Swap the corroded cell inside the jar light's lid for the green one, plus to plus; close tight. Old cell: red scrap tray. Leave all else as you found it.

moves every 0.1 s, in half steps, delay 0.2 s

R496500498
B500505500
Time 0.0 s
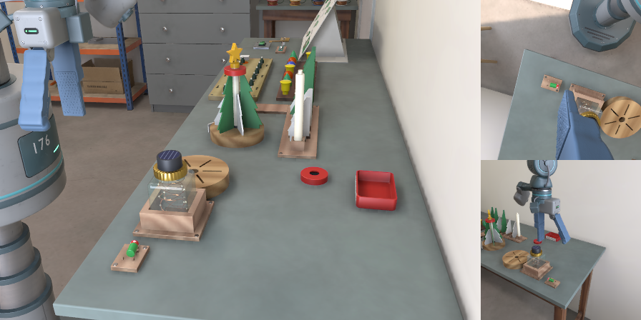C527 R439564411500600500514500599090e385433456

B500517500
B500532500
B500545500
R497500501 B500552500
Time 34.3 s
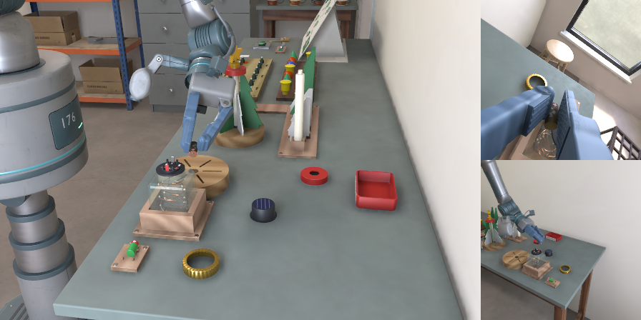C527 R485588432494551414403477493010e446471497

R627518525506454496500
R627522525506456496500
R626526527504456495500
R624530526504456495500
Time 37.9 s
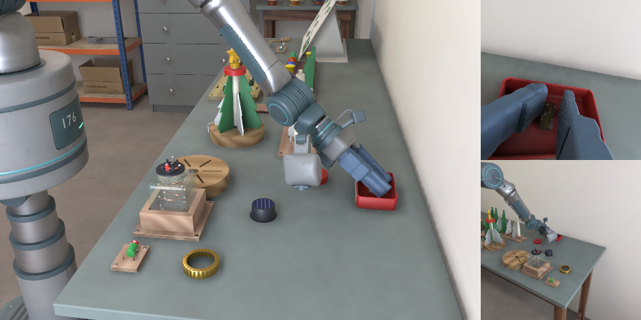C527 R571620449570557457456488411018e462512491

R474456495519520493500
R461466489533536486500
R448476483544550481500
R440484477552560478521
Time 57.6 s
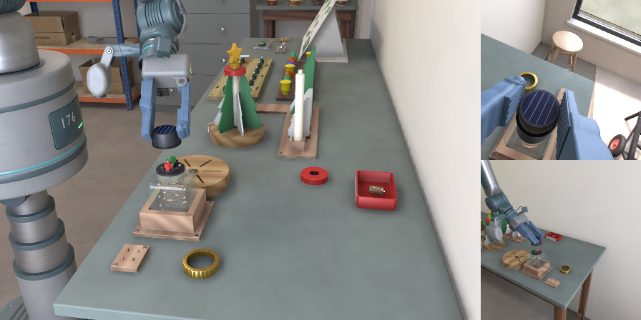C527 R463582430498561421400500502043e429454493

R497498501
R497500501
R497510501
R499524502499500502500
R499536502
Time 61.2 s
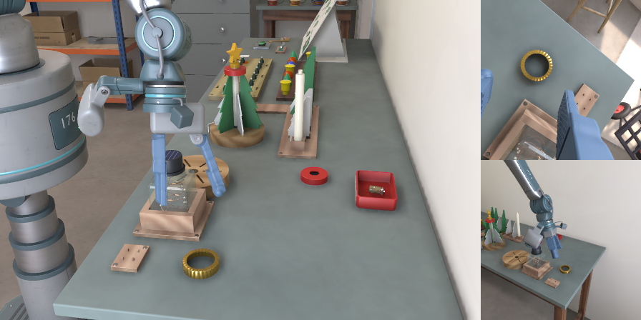C527 R471603407496595471402490482074e426466464

R509550471527492504500
R505532485517494501500
R502512496
hold
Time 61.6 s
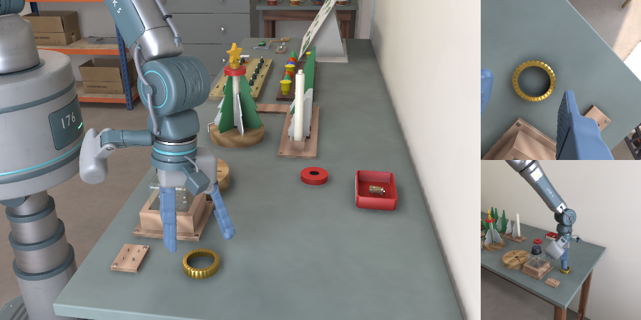C527 R474617398492600496404492472074e429487449

R499496502
hold
R499500502
R499508502
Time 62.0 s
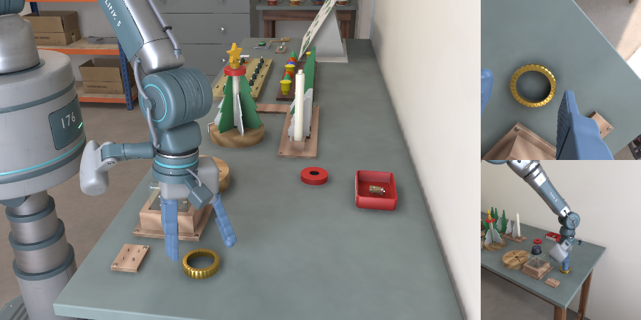C527 R475618398493600498405492471074e429488448

R502518501
R504528500
R504532502
R503524503
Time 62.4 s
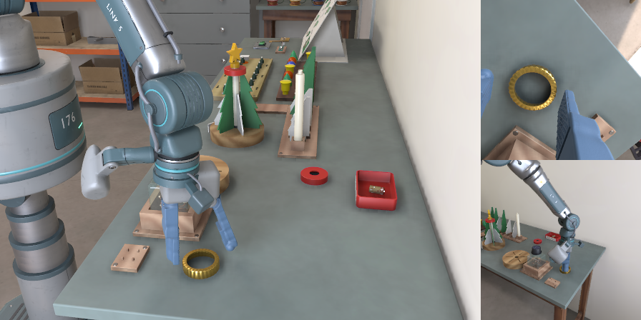C527 R475622397493600498405492471074e431492447

R503512503
hold
R499500502
R499500502500500500474
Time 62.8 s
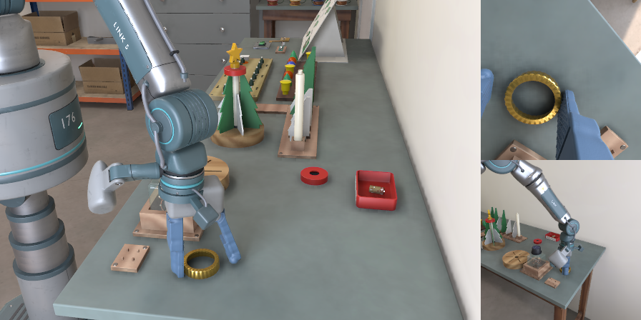C527 R476626398492600498405492471074e432495447

hold
hold
hold
hold
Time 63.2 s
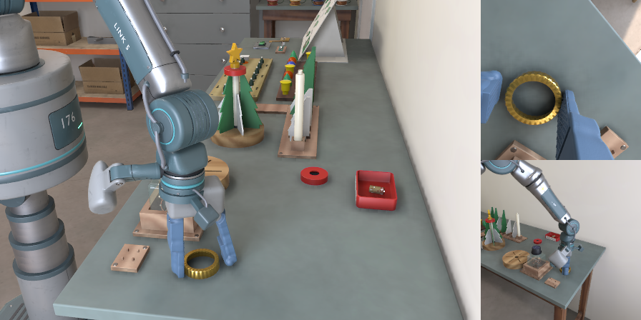C527 R476626398492600498405492471058e432495447

hold
R498492504
R497480505500498500500
R495456511500494500500
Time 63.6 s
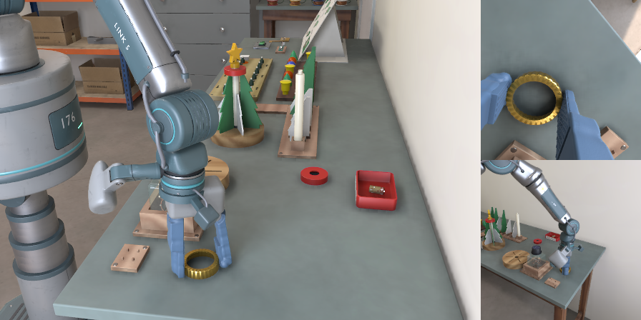C527 R476626398492600498405492471058e432495447

R492432518500492500500
R487412527500488500500
R482404538500482500500
R479404550500478500500
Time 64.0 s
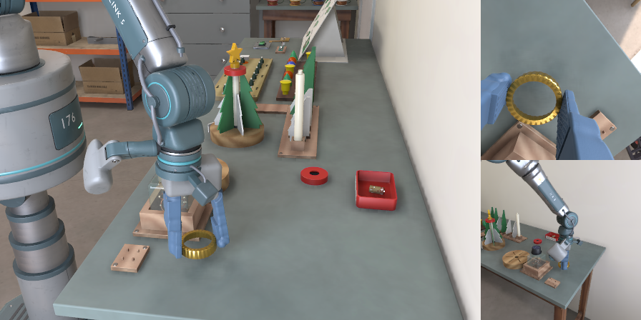C527 R475613401493600497407492465058e429483451

R477408560501474503500
R473416569501470503500
R470428574502468501500
R469454578502466501500
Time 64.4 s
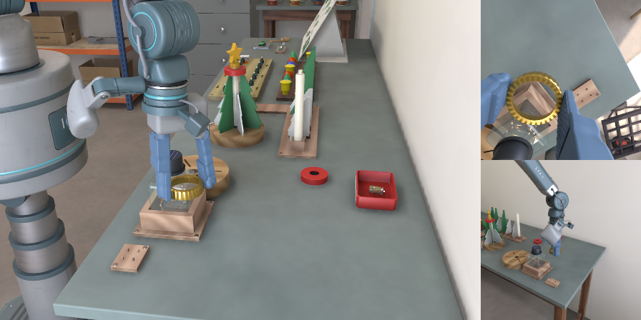C527 R470594413494600495415492448058e422463462

R471482573502468501500
R479504554502474501500
R487514534500484500500
R492510516500492500500
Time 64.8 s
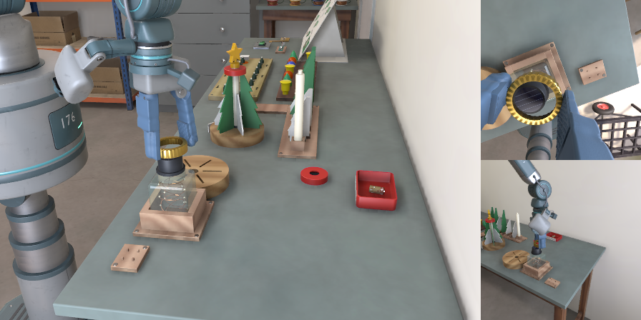C527 R464589427495600494430492429058e417453471

R497502507
hold
hold
R502504501500502500500
R502514501
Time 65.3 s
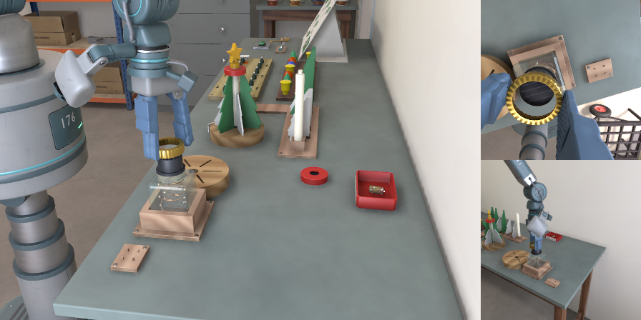C527 R463591429495600494432492427058e417453472

R502522501
R502526501
R499526502
R499524502
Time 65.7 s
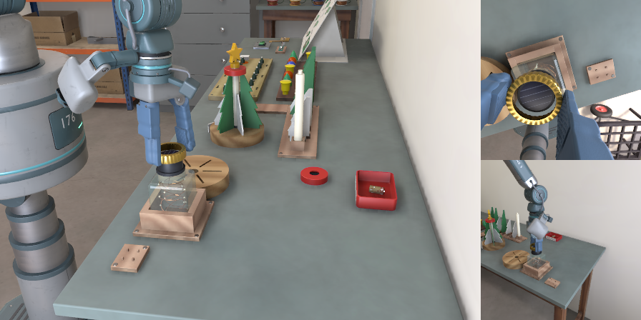C527 R464594429495600494432492427058e420456470

R499516502
R499510502
R499502502
hold
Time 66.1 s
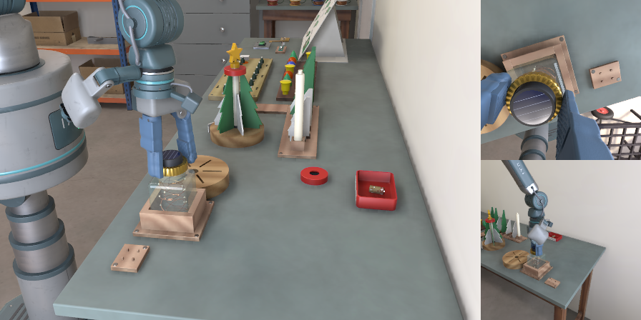C527 R464599429495600494432492427058e422459468

hold
R496502505499516502500
R494502508499536502500
R490502513499556502500
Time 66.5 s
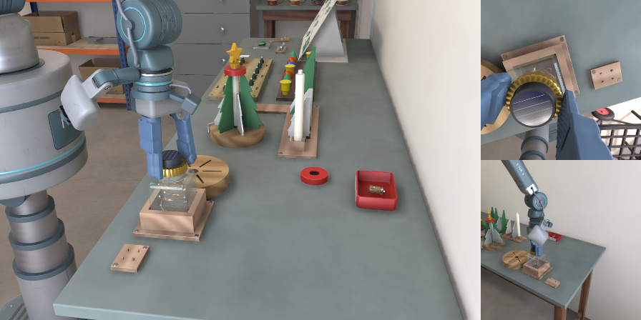C527 R464600429495600494431493428058e422459468

R490502517500572500500
R490502522500588500500
R493502525501600503500
R498502528502604501500
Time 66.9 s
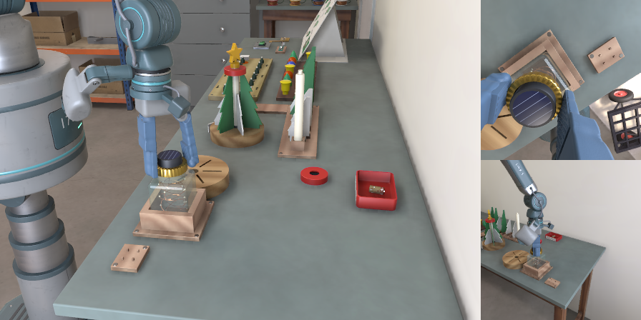C527 R462600432493600497406493466058e421458469

R503502528500606500500
R509502528502606501500
R512502526502604501500
R517502521503604499500
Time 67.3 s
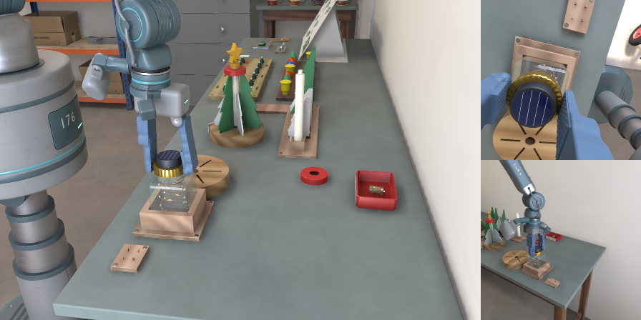C527 R462600437493600503410493543058e422458470

R522502519501606498500
R525502514501606498500
R526502510501604498500
R527502504501604498500
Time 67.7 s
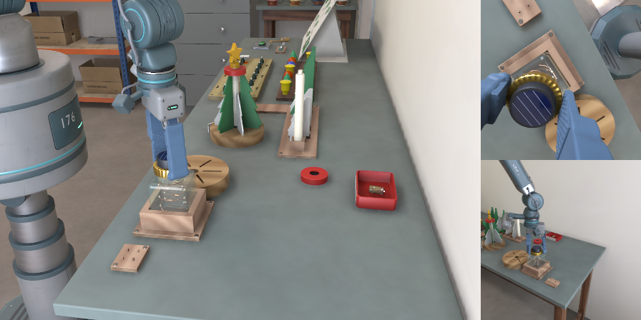C527 R466600441497600507467493594058e423458470

R527502499501604498500
R525502494499604497500
R523502489499604497500
R520502485499604497500
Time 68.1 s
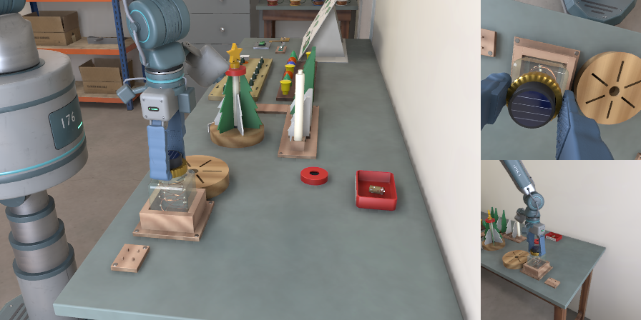C527 R472600441502600507544493590058e424459470

R515502481499606497500
R510502478499606497500
R506502477498604499500
R500502476498604499500
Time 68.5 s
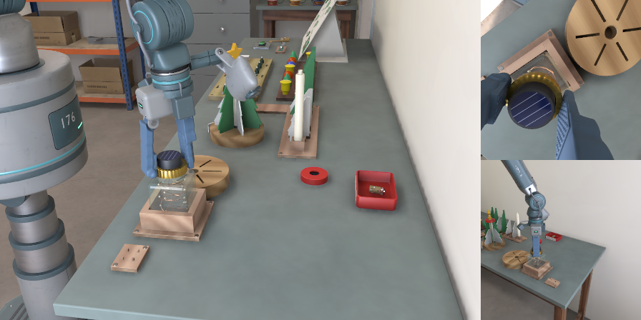C527 R476600437507600503595493532058e424460470

R496502476496606498500
R490502478498606499500
R485502480498606499500
R482502483498606499500
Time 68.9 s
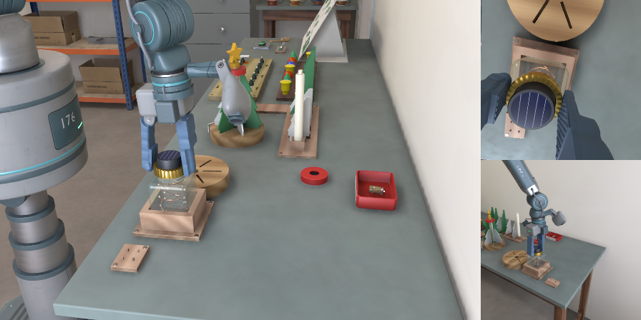C527 R476600432507600497589493455058e424460469

R478502486498606499500
R476502491497606501500
R474502495497602501500
R478502499497586501500
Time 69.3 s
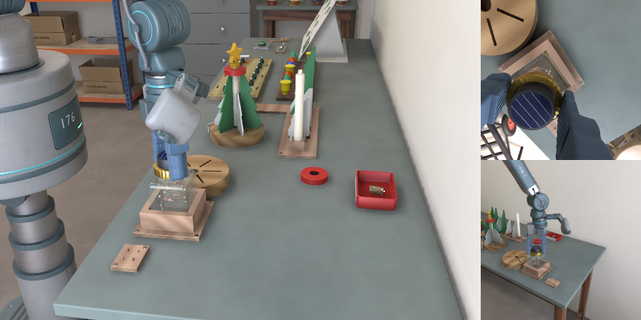C527 R472600428503600494540493409058e423460468

R484502501497566501511
R490502502497538501500
hold
hold
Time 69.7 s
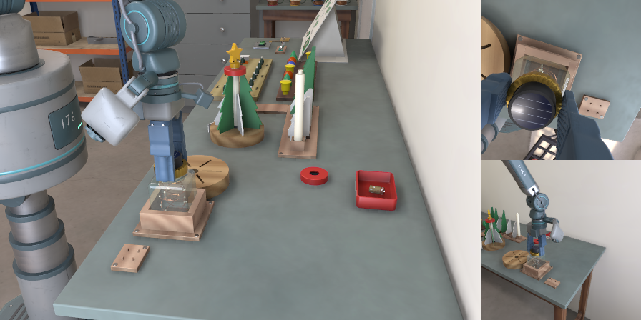C527 R467601427499600493474493404061e423460468

R497496503500500500500
hold
hold
R499498502
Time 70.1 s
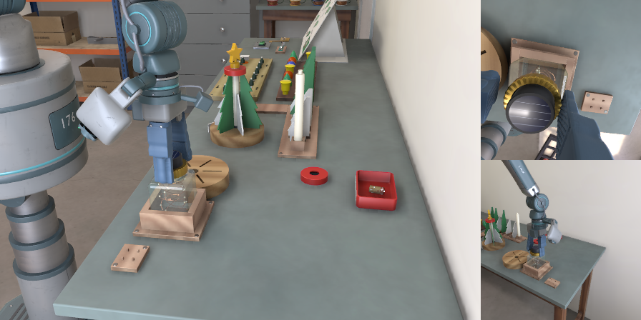C527 R467601427498600493472492404069e423460468

hold
R499498502500496500500
R505496498500476500500
R512496497500450500500
R520498500500422500500
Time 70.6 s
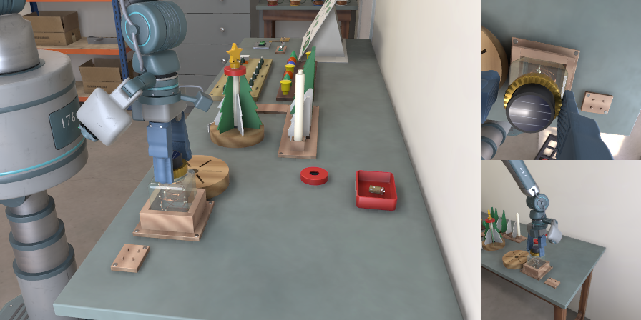C527 R468601427498600493480492402069e423460467

R525498507500400500500
R527496513498392499500
R523496517499392497500
R519496522501392498500
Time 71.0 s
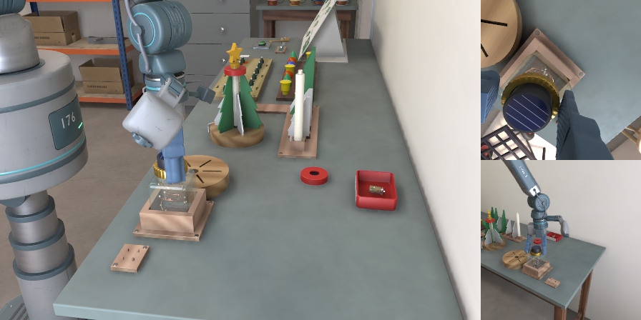C527 R473601428503600493547493412069e424461468

R514498526500392500500
R511498529500392500500
R505496533501390498500
R498496534503390499500
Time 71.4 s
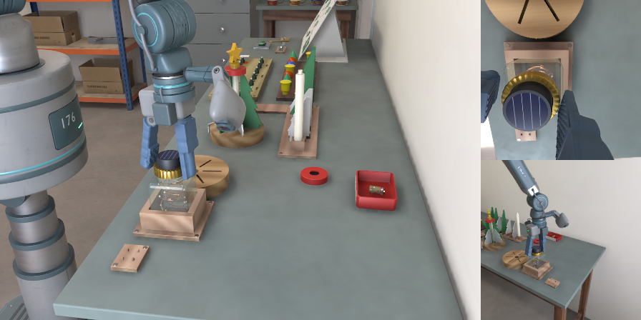C527 R477601432507600497593493465069e425461469

R490498531502392501500
R485498528500392500500
R479498526501392498500
R475496521503392499500
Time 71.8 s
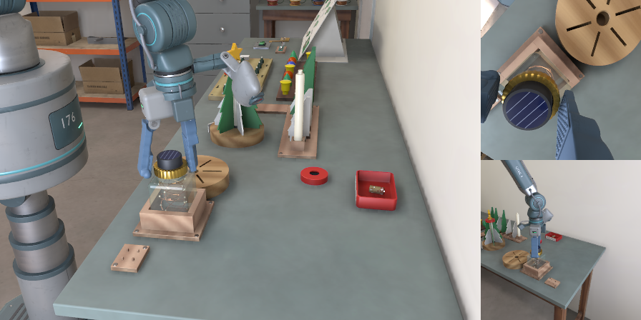C527 R476601439506600504584493554069e425460470

R470498517502392501500
R468498512500390500500
R469498506500390500500
R470496499499392502500
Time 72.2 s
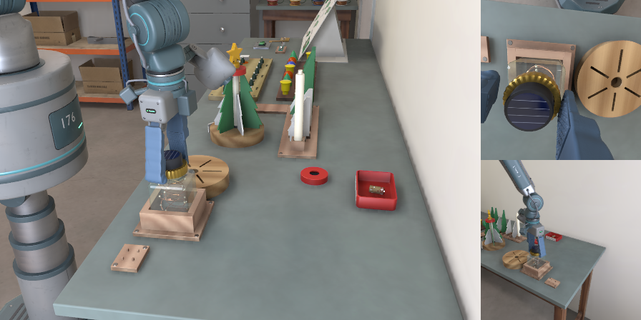C527 R470601443502600508517492598069e423459471

R470496493501392503500
R471498487501392503500
R476498480500392500500
R480498477500392500500
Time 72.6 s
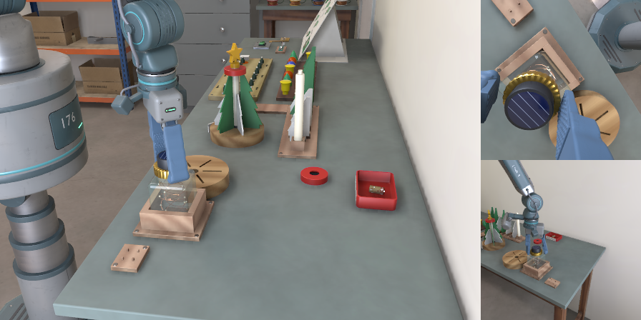C527 R464601441496600507448492585069e422458470

R486498474499392502500
R493498472499392502500
R500498471500392500500
R504496471498392499500
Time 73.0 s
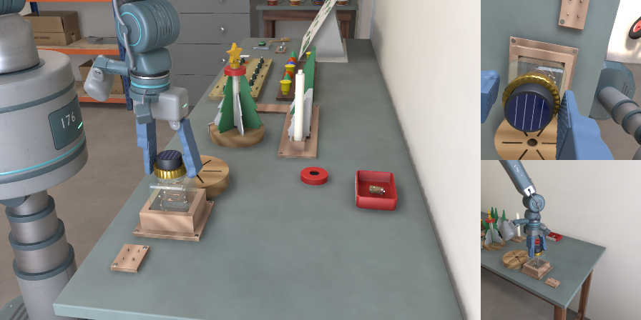C527 R461601435492600501401492509069e422459468

R510496474498394499500
R512496483498412499500
R512498492500436500500
R507498499498466499500
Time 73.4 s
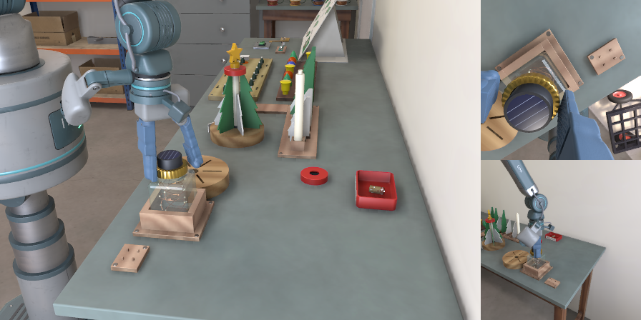C527 R463601429494600496418493443069e422459468

R504498502498490499479
hold
R501498503500500500500
hold
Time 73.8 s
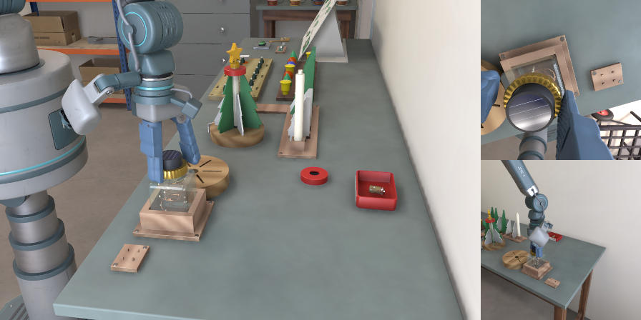C527 R464601429495600494433492426064e422460468

hold
hold
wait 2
R496498505500518500500
R493498510500536500500
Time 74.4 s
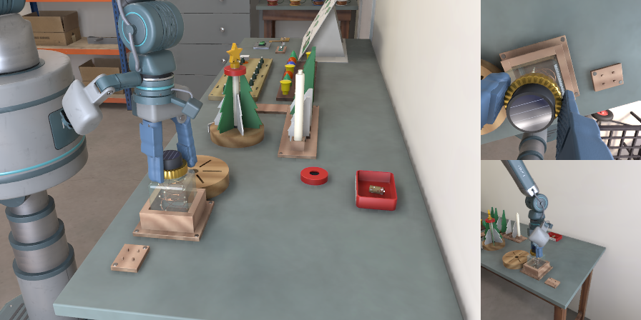C527 R464601429495600495433493426058e422460468

R490498513500554500500
R490498517500572500500
R489498524499590502500
R492498527500600500500
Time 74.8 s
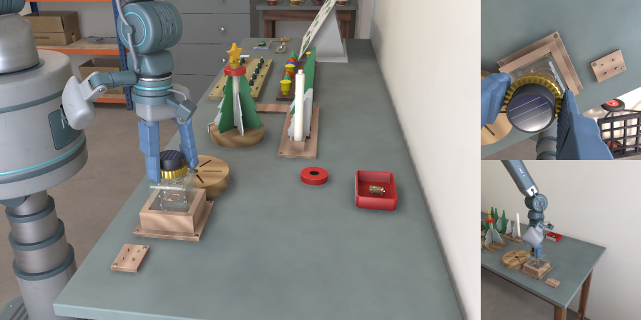C527 R463601430494600496414493450058e422459468

R497498530500604500500
R503498528502604501500
R509498528502606501500
R514498526500606500500
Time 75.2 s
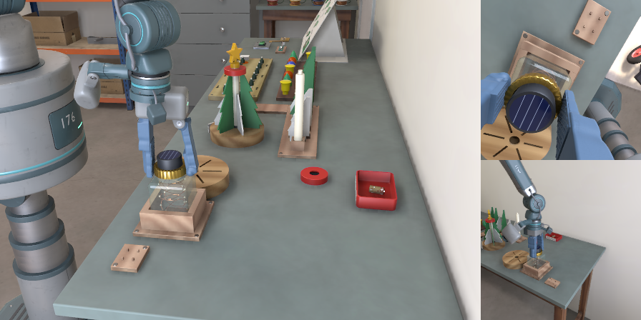C527 R461601436492600501403492522058e422459469

R519500522501606498500
R520500518501604498500
R525498514501604498500
R527498508501604498500
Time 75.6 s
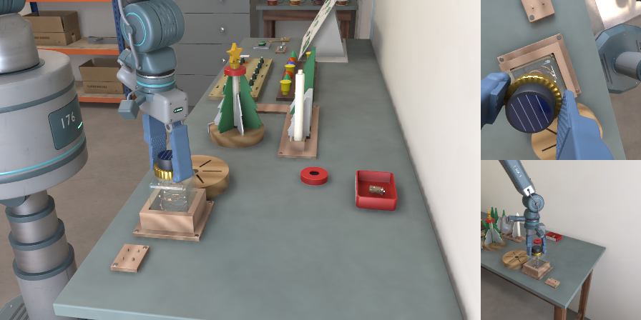C527 R464601441495600506448492585058e423459470

R527498504501604498500
R528500497499606497500
R528498493499606497500
R524498487499604497500
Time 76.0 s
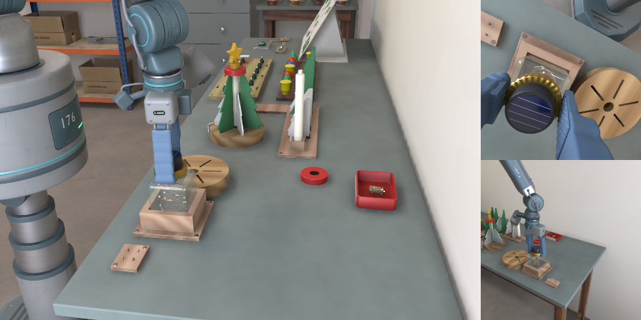C527 R470602442501600508523492597058e424460470

R521498483499604497500
R516498479499604497500
R511498476498604499500
R506498477496600498500
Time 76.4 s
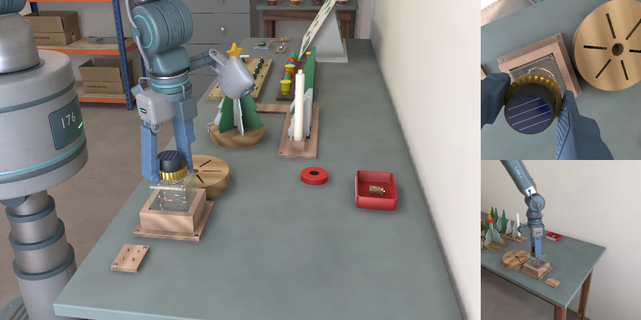C527 R475602439506600505586492551058e425461469

R501498478496590498500
R498498481498578499500
R496498485498566499500
R494498489498556499500
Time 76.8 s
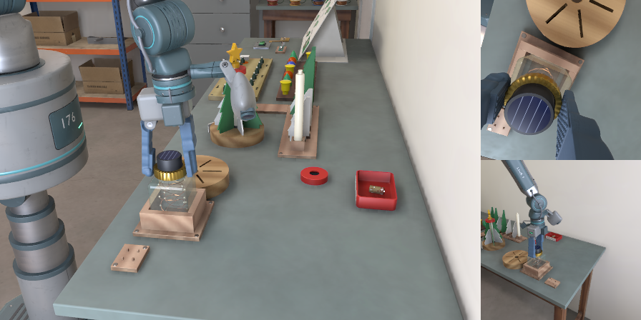C527 R476602434507600499598493481058e425461469

R493498490498550499500
R493498492498544499500
R494498495498528499500
hold
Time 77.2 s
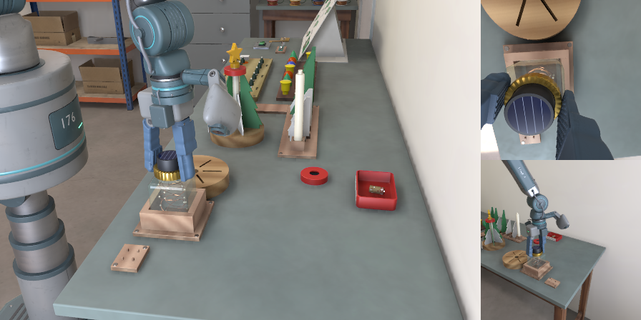C527 R475602431506600496582493443058e424461468

hold
R496498498498514499500
R493498497498532499500
R488498492498554499500
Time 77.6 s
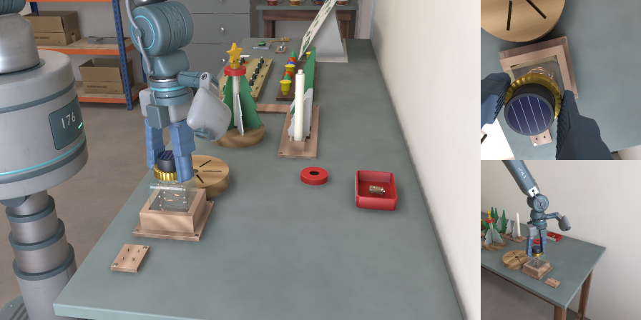C527 R475602430506600496576493435058e424461468

R484498491498566499500
R487498494498552499500
R492498498497534501500
R489498499497542501500
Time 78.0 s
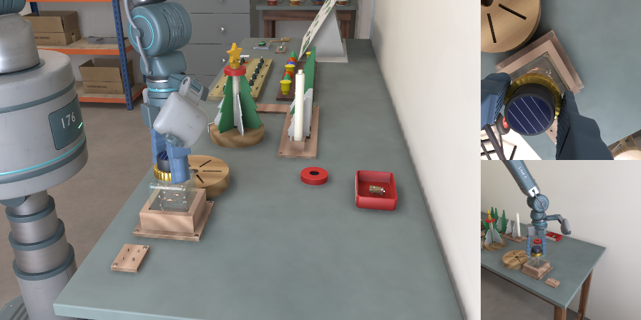C527 R473602428504600494544493411058e424461468

R484498497498560499500
R481498498500564500500
R484498501500560500500
R485498504497556501500
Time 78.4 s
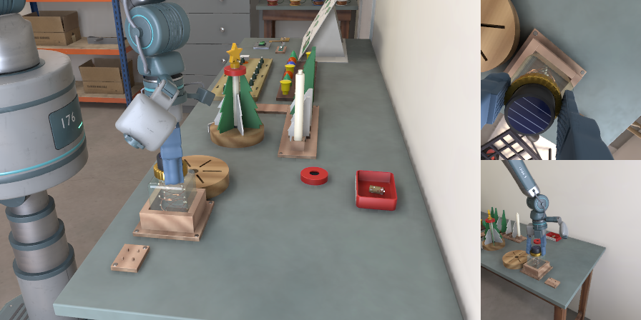C527 R470602427501600493510493401059e423461467

R487500505497548501500
R491500505497530501500
hold
hold
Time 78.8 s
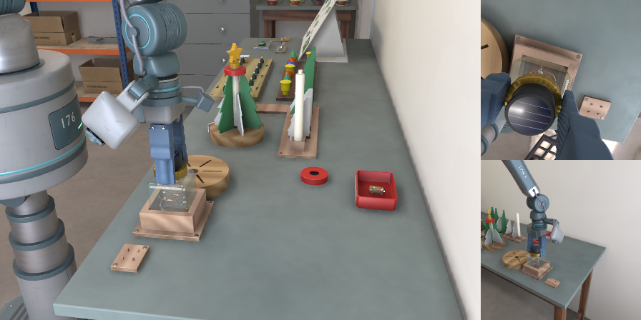C527 R468602427498600493479493403058e423461467

hold
R499500502498504499513
R499500502498500499500
hold
hold
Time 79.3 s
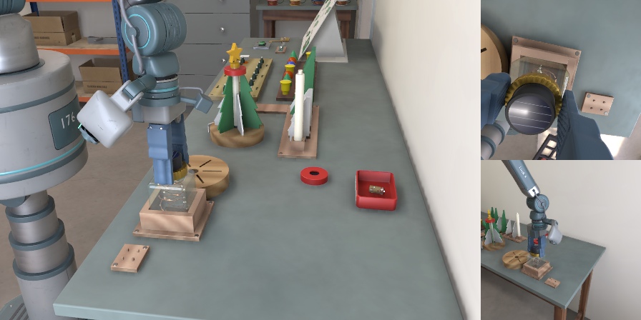C527 R467602427498600493475493404058e423461467

hold
hold
hold
hold
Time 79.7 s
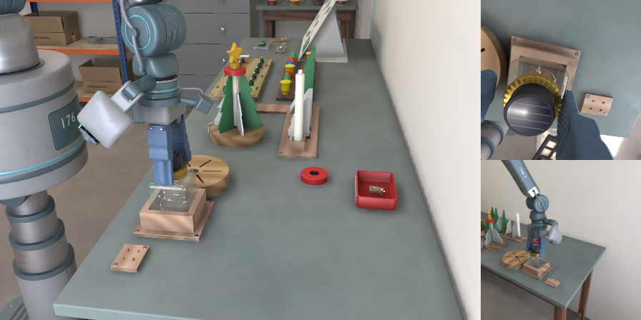C527 R467602427498600492475492404071e423461467

R499488502500500500504
R499478502
R497462501499500497500
R496452500502500492515
R493446501506500483500
R490450507510498474500
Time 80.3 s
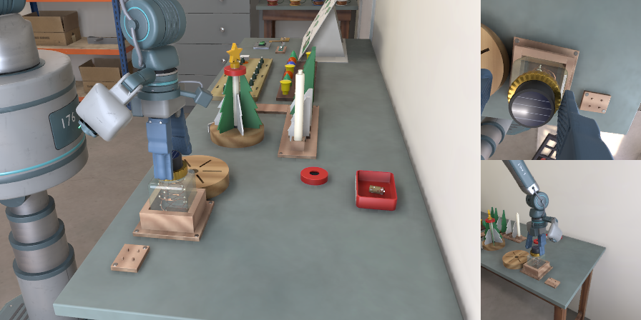C527 R467597427499600492475493404080e419456469

R487454509511498467500
R485458509510500463500
R486460511510500463500
R486460511512498464500
